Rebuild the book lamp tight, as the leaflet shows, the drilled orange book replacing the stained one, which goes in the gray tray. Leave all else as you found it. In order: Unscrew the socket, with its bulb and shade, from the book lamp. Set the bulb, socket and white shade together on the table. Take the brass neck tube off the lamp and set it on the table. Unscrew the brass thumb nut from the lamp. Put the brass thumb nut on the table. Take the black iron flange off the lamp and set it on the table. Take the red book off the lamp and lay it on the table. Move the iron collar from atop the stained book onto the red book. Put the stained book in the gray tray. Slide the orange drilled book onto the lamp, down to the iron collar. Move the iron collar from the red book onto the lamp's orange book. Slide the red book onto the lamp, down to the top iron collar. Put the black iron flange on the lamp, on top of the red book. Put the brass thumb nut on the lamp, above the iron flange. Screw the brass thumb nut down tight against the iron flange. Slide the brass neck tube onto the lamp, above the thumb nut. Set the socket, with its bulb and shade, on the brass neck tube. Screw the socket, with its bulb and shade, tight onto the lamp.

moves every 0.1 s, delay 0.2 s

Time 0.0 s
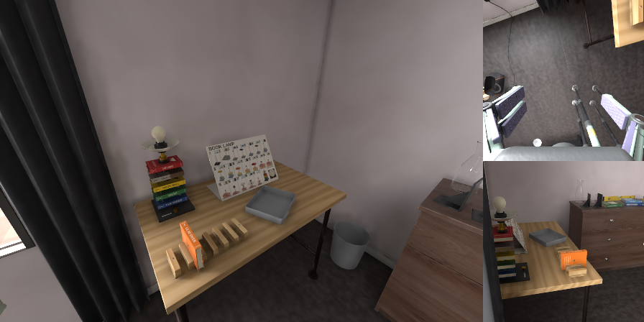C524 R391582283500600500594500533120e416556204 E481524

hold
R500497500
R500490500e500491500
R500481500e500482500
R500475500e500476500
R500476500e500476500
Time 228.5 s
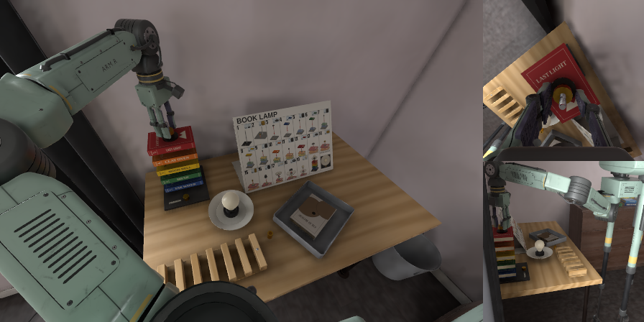C544 R436587375500600500506500600043e420543287 E480544

R499500500500441500500
R500500500500446500483
R500500500500467500500
R501500500500492500500
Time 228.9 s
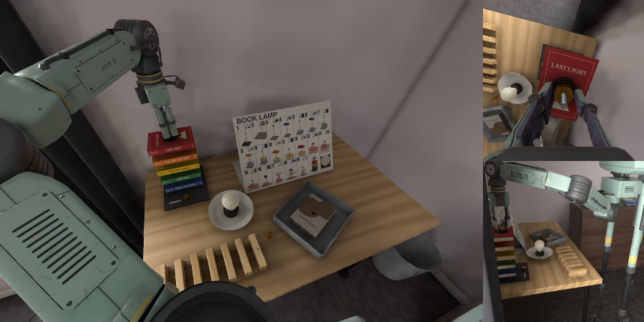C544 R436587374500600500439500579036e420542287 E480544

R501500499500523500500
R501500500500546500500e496510503
R501500500500557500500
R501500500500559500500e496512503
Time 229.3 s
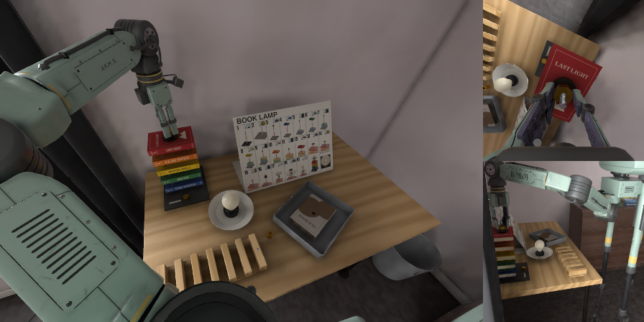C544 R436587375500600500440500580032e421542287 E480544

R501500500500559500500
R501500500500558500500e497510503
R500500500500558500500
R500500500500557500500e498509503
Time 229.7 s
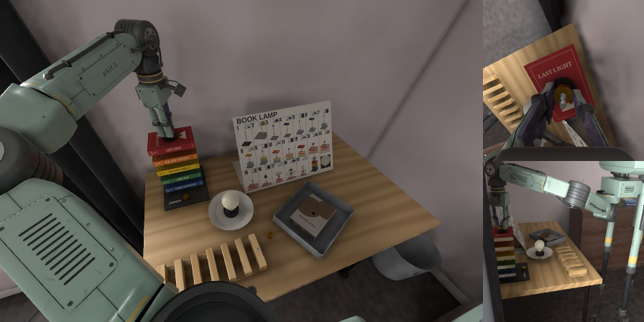C544 R436588374500600500530500595032e419548289 E480544

R500500500500558500500
R500500500500557500500e499508503
R500500500500558500500
R500500500500557500500e499507503
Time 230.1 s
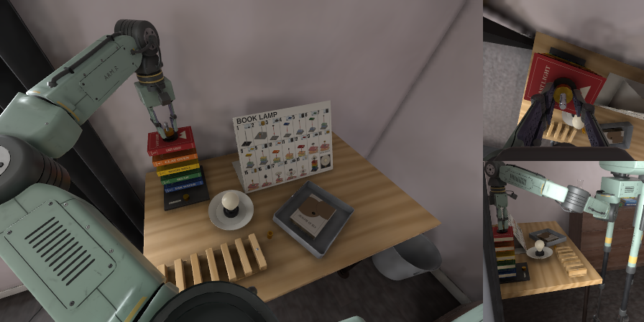C544 R436587374500600500586500552032e418551289 E480544

R500500500500558500500
R501500501500558500500e501496499
R501500501500558500500e501494498
R501500501500558500500
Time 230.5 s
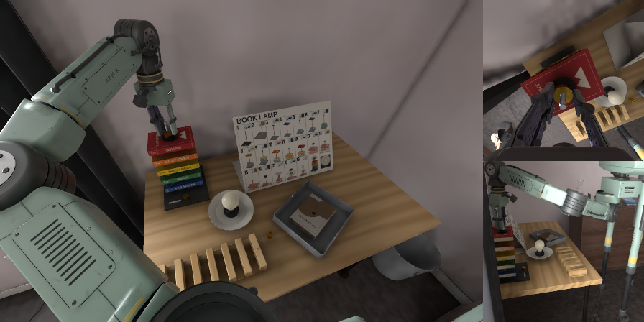C544 R436587374500600500596500473032e417554291 E480544

R501500501500557500500e499506502
R501500501500558500500e500499498
R501500501500558499500e501494497
R501500501500559499500
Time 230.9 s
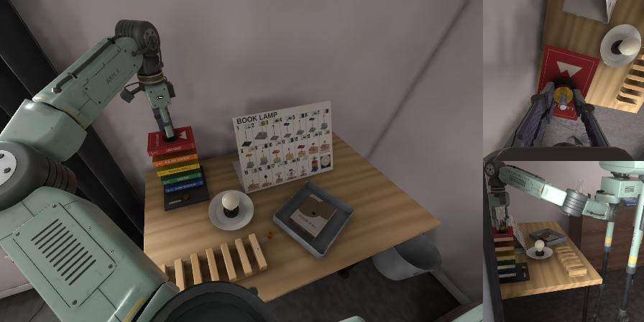C544 R436588374499600500545500411032e417554291 E480544

R501500500500557500500e499505501
R501500500500558500500e500499499
R501500500500558500500e501494498
R501500500500558499500
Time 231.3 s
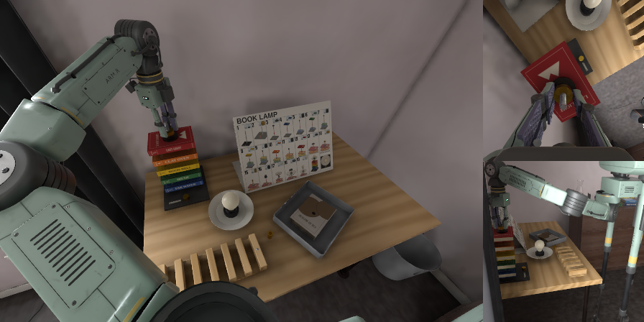C544 R436588374499600500454500411032e417553290 E480544

R501500500500558499500e499505502
R502500500500555500500
R502500500500534500500
R501500500500515500500
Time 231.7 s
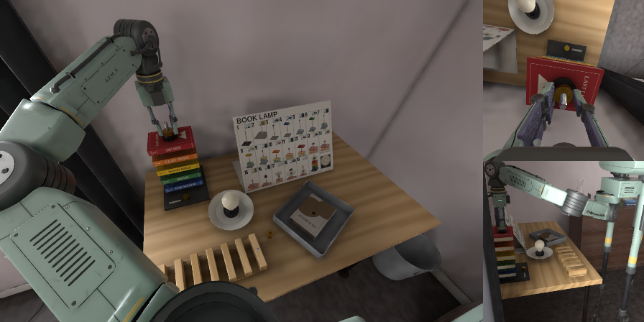C544 R436588374500600500407500463032e417554290 E480544

hold
hold
R501500500499498499511
R501500500499493499500
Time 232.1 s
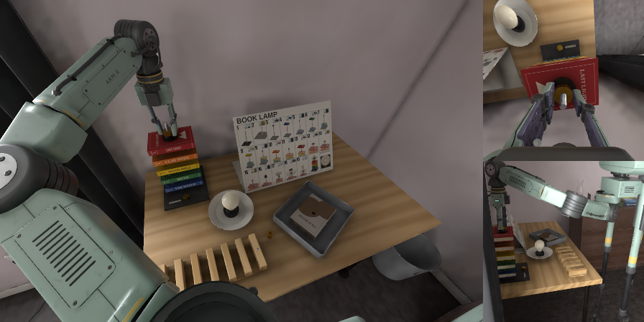C544 R436588375499600501401500484032e417556291 E480544

R501500499500474500500e501493499
R500500499500455500500
R500499499500444500500e501490496
R500500500500443500500
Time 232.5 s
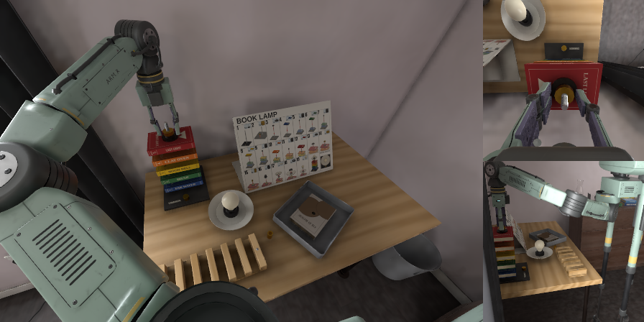C544 R436588374500600500408500460043e417555291 E480544

R500500500500442500500e502490497
R500500500500441500500
R500500500500441500500e502490496
R500500500500442500500
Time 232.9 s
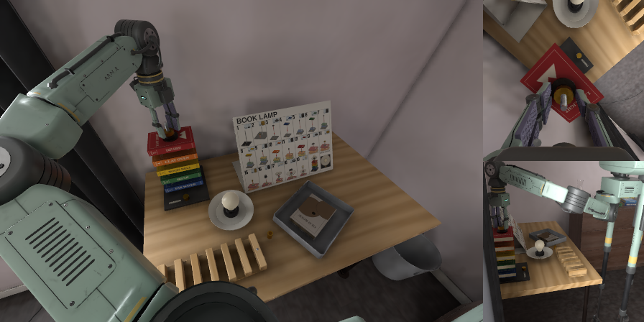C544 R436588374500600500466500406043e417551290 E480544

R500500500500442500500e503488497
R500500500500443500500
R500499500500443500500e504488497
R500500500500442500500
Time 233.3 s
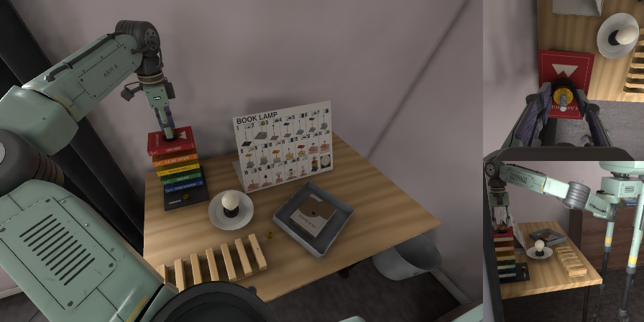C544 R436588374500600500547500412043e418548288 E480544

R500500500500442500500
R500500500500442500500e500500499
R500500500500443500500
R500500501500443500500
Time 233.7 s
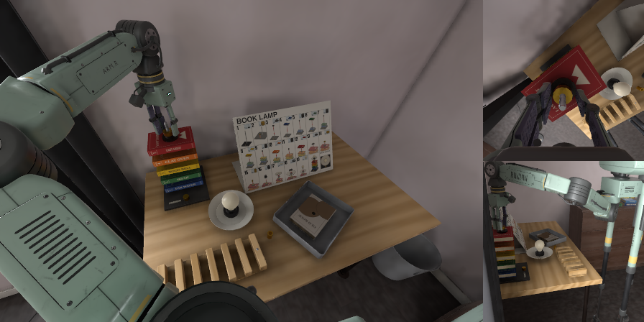C544 R436588374500600500597500476043e420544287 E480544

R500500501500442500500e501499501
R500500500500443500500
R500500500500442500500e498503499
R500500500500441500500
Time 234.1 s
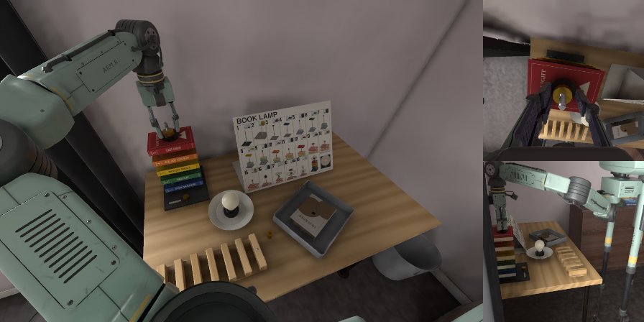C544 R436588375500600499578500562043e420543288 E480544

R500500500500443500500
R500500500500442500500e499502498
R500499500500441500500
R499500500500443500496
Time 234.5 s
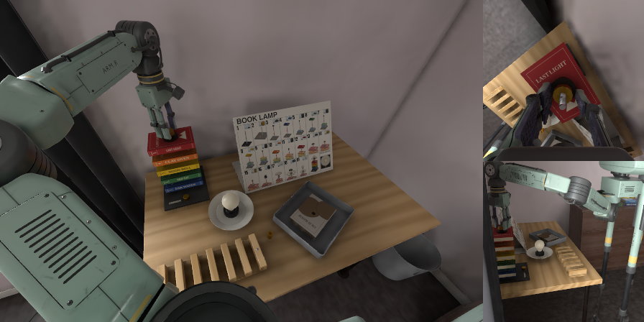C544 R436588375500600500516500599043e420543287 E480544

R499500500500442500500
R500500499500446500484
R500500500500466500500
R500500500500493500500
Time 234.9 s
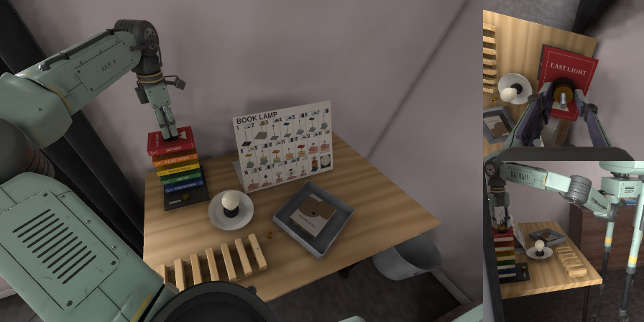C544 R436588375500600500439500579038e420542287 E480544

R500500500500523500500
R500500499500545500500e496509502
R500500500500556500500
R500500500500558500500e496511503
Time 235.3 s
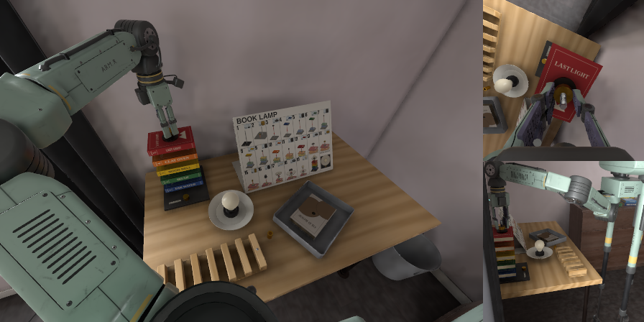C544 R436588375500600500441500580032e420542287 E480544

R500500500500558500500
R500500500500558500500e497511503
R500500500500557500500
R500500500500558500500e498509503
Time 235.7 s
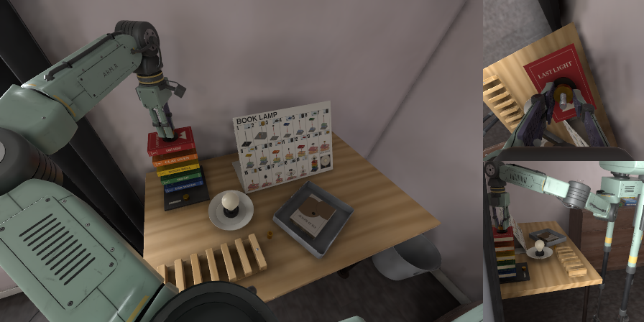C544 R436588374500600500519500598031e419547288 E480544

R500500500500557500500
R500500501500558500500e499507503
R500500501500558500500
R500500501500558500500e499508502
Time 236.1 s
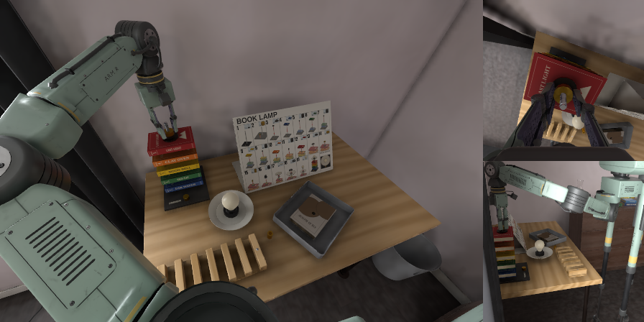C544 R436588374500600500585500552031e418551290 E480544

R500500501500558500500
R501500501500559500500e501496499
R501500501500558500500e501493497
R501500501501557499500
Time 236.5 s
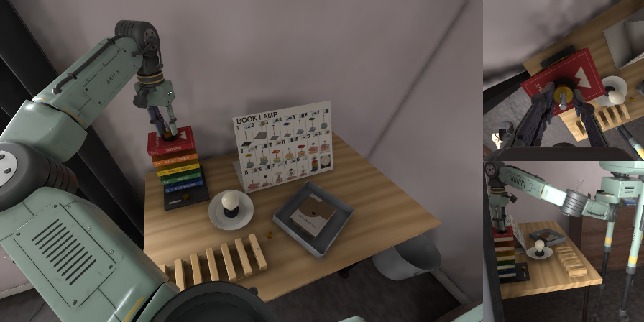C544 R436588374500600499596500472031e417555291 E480544

R501500501500558499500e499506501
R501500501500558500500e501496498
R502500501500559500500e501494497
R502500500500558499500
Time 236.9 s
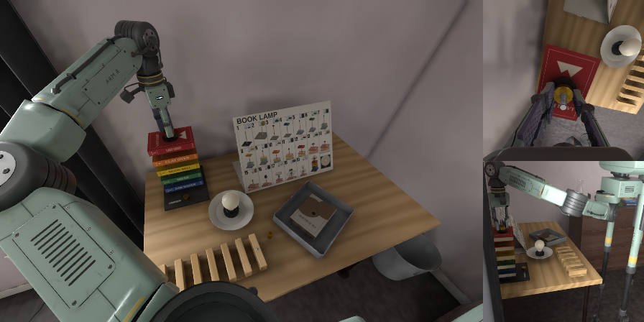C544 R436588374499600500535500406031e417553290 E480544

R502500500500557499500e499506502
R502500500500558499500e500499499
R502500500500558500500e501495498
R502500500500558500500
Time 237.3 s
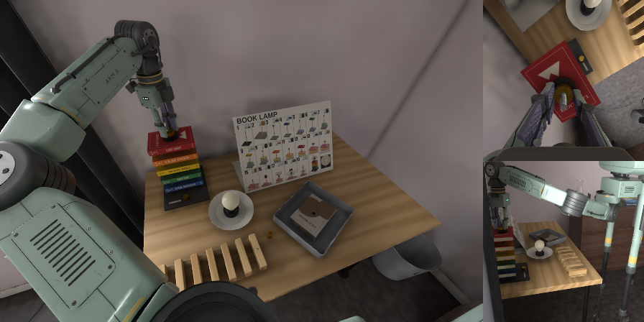C544 R436588374500600500464500407031e417554290 E480544

R502500500500558500500e499505502
R502500499499554499500
R501500499499536499500
R501500499500514500500
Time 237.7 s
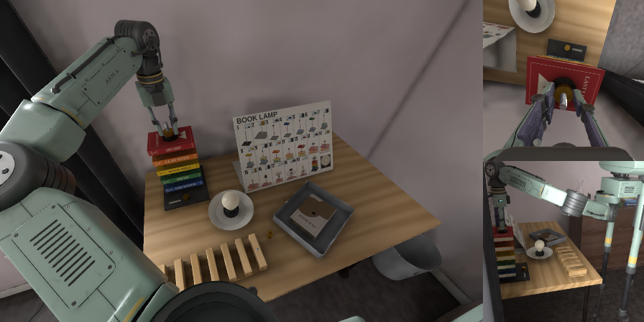C544 R436588375499600501407500463031e417554290 E480544

R501500499500503500500
hold
hold
R501500499499498500512
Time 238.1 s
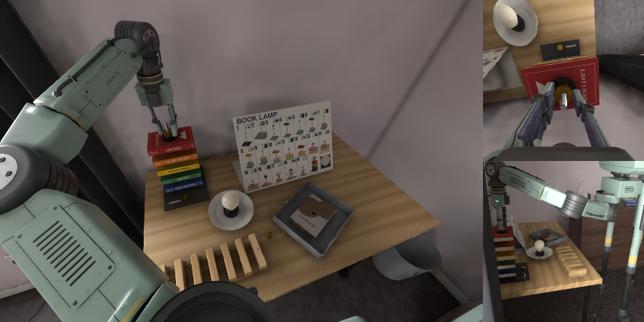C544 R436588375500600501401500484031e417556291 E480544

R501500499499493500500
R501500499500474499500e501493499
R500500500500454499500
R500500499500445500500e501491497
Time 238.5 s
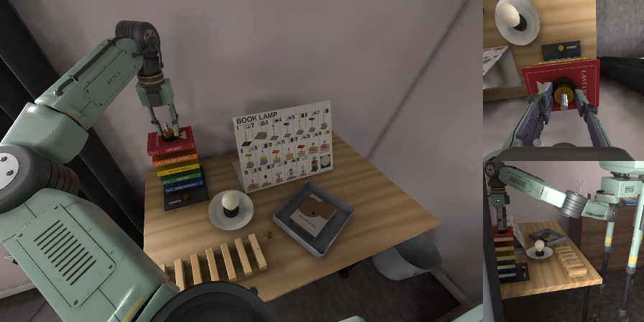C544 R436588374500600500403500477042e417556291 E480544

R500500500500442500500
R500500500500443500500e502490497
R500500500500442500500
R500500500500442500500e503489497
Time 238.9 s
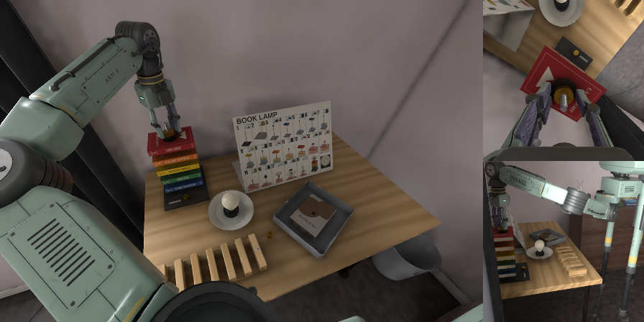C544 R436588374500600500448500415043e417553290 E480544

R500500500500442500500
R500499500500442500500e503489497
R500500500500442500500
R500500500500442500500e504488496
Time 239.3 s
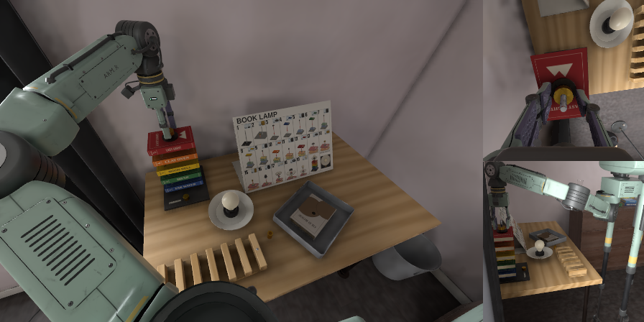C544 R436588374500600500538500407043e418547288 E480544

R500500500500442500500
R500499500500442500500
R500500500500442500500e500499500
R500500500500443500500
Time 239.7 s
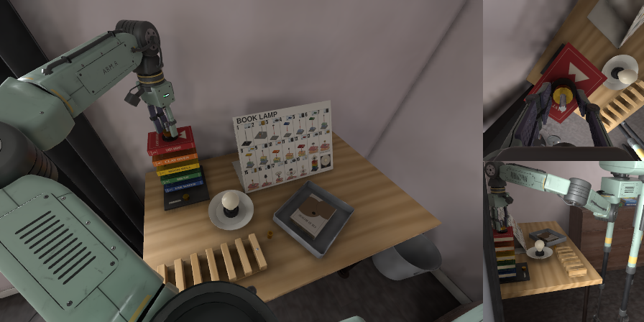C544 R436588374500600500590500456043e420544288 E480544

R500500500500442500500
R500500500500442500500e500501500
R500500500500442500500
R500500500500442500500e499502500
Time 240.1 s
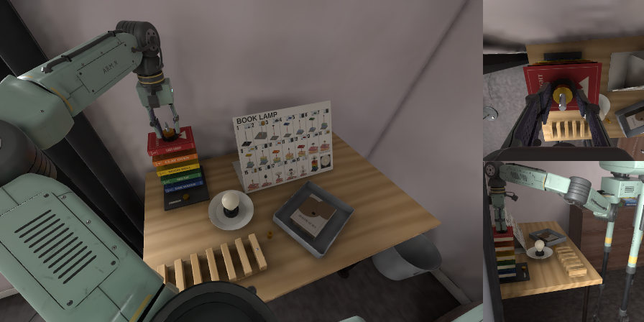C544 R436588374500600499593500536043e420543287 E480544

R500499500501442500500
R500500500501442500500
R500500500500443500500e499503501
R500500501500442500500
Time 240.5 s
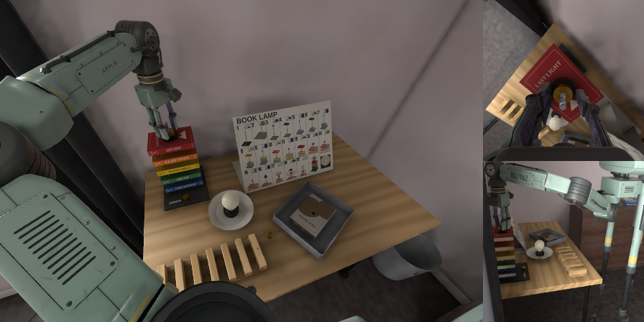C544 R436588374500600500536500593043e420543287 E480544

R500501501500441500495
R499500500500442500500
R500499499500447500478
R500500500500467500500
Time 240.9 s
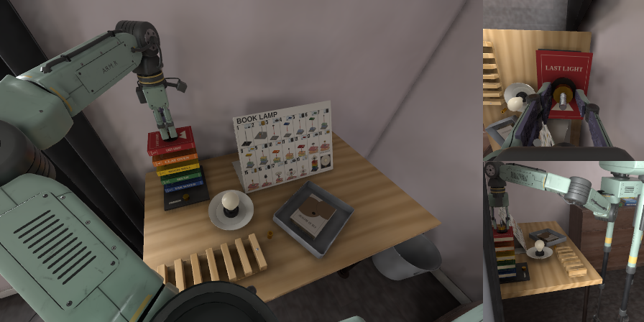C544 R436588375500600500455500589040e420543287 E480544

R500500500500493500500
R500500500500523500500
R500500500500545500500e496509502
R500500500500556499500
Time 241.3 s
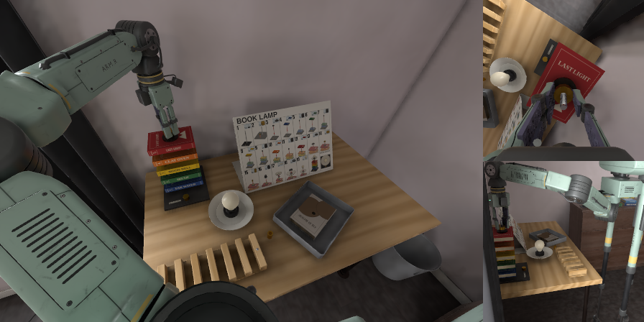C544 R436588375500600500428500569031e421541287 E480544

R500500500500559500500e496511503
R500500500500557500500
R500500500500558500500e498509504
R500500501500558500500
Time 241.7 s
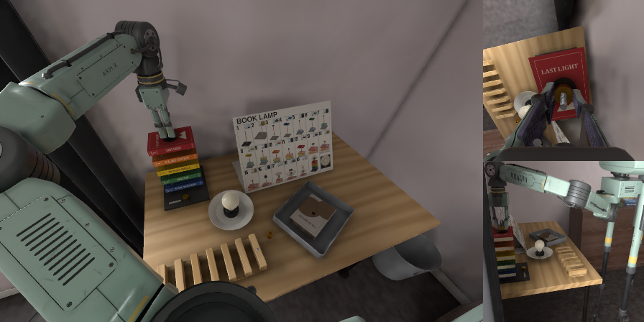C544 R436588374500600500508500600031e418547288 E480544

R500500501500558500500e498510503
R500500501500558500500
R501500501500558500500e499508504
R501500501500557500500
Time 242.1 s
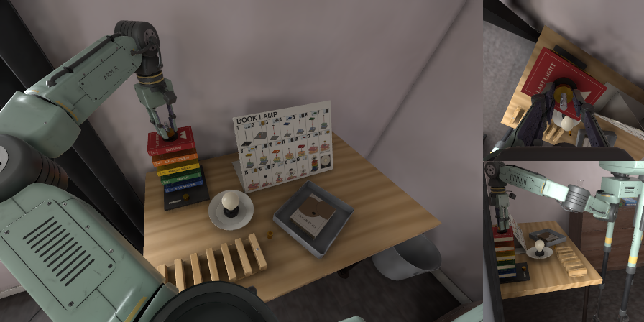C544 R436588374500600500573500569031e418550289 E480544

R501500501500558500500e500506504
R501500501500558500500
R501500501500559500500e501497500
R501500501500559500500e501495498
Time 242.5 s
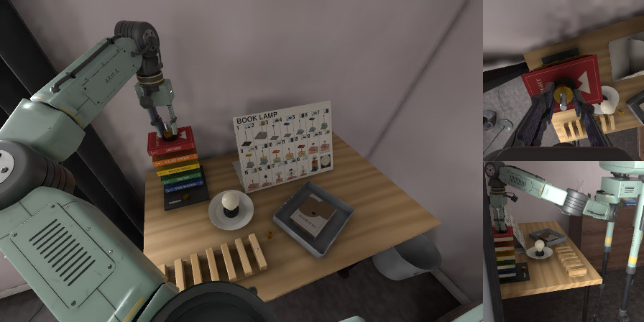C544 R436588374500600500600500494031e417554290 E480544

R501500501500558500500
R502500501500558500500e500504502
R502500500500558500500e501495498
R502500500500559500500e501494498
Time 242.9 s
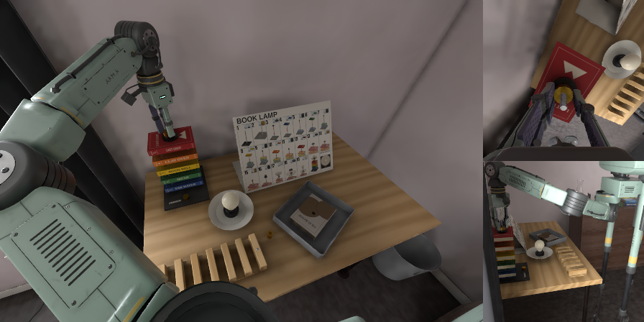C544 R436588374500600500563500423031e417554290 E480544

R502500500500558500500
R502500500500559500500e499506502
R502500500500556500500e500500500
R502500500500548500500e501493497
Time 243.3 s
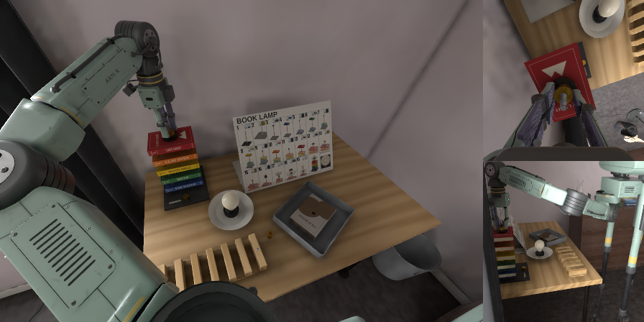C544 R436588374499600500486500401031e417554290 E480544

R501500499500536500500
R501500499500520500500
hold
hold
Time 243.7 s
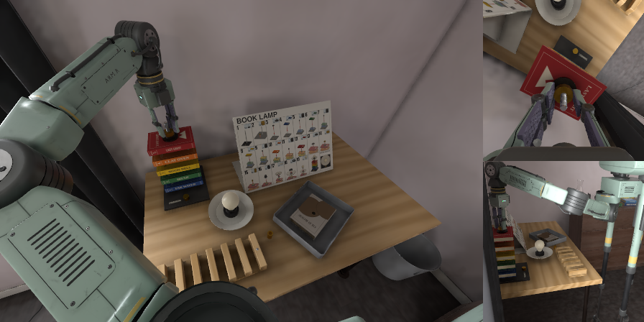C544 R436588374499600501433500426031e417553290 E480544

hold
R501500499499502499513
hold
R501500499500501500500
hold
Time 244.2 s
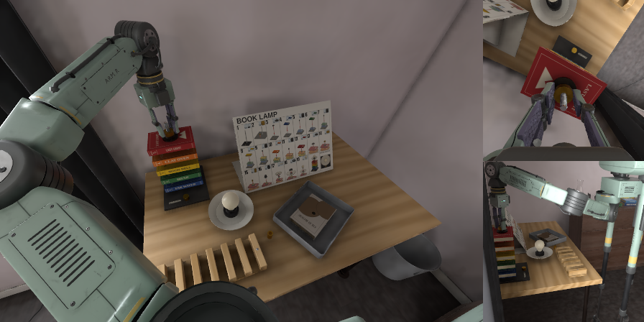C544 R436588374500600500431500428031e417553290 E480544

hold
hold
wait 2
R500490500
R501479500e506487502
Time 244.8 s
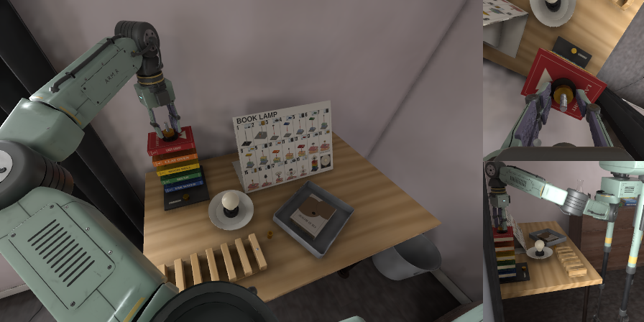C544 R436588374500600500430500429044e417553290 E480544

R507467496500498500500e509479501
R515463491500495500500e509478498
R528474482500490500500e503484492
R539490475500486500500e497490488
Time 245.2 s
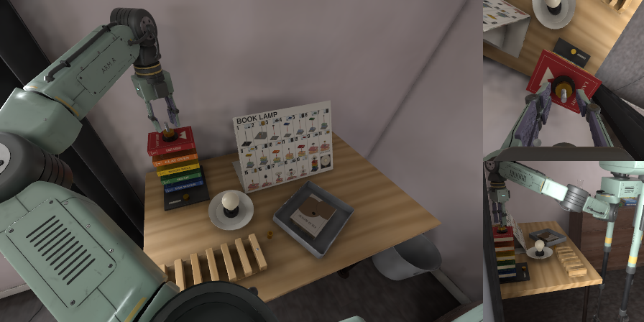C544 R437581374500600500431500428044e419549290 E480544

R545502470499484500500e495493486
R546506469500484500503e496493487
R545511470500484499500e497494489
R545515471500483499500e498494491
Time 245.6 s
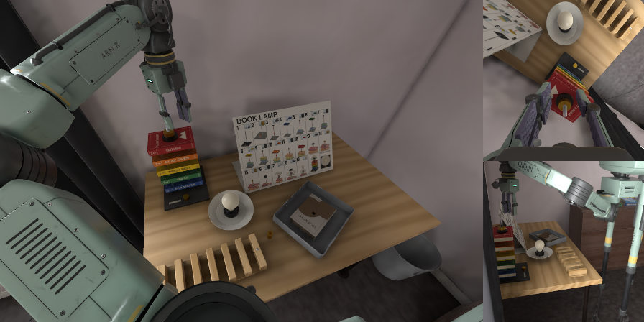C544 R451574365499600501445500417044e419544286 E480544

R545520472499483499500e500494494
R542523473499484499500e499501499
R541524472499484499500e499506504
R543525472499483499500e498514511
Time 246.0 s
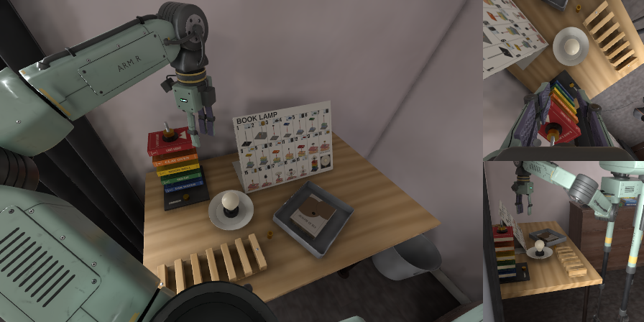C544 R472581351499600501468500405047e418541282 E480544

R542524473500484499500e502510513
R543525473500484499500e504511517
R542524473500484499500e507509519
R542524473499484499503e510510523
